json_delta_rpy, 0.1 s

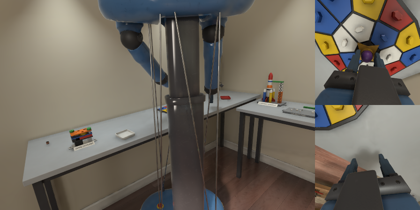R 524 -394 67, 0 0 -100, 96 -27 0, 66. L 561 -127 44, 0 0 -100, 33 94 0, 43. Base. Camera -838 180 445, 96 -7 -26, -10 -99 -8

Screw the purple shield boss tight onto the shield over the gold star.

{"left": {"position": {"x": -0.1, "y": 0.1, "z": 0.4}, "rotation": {"roll": 0.0, "pitch": 0.0, "yaw": 10.6}}}
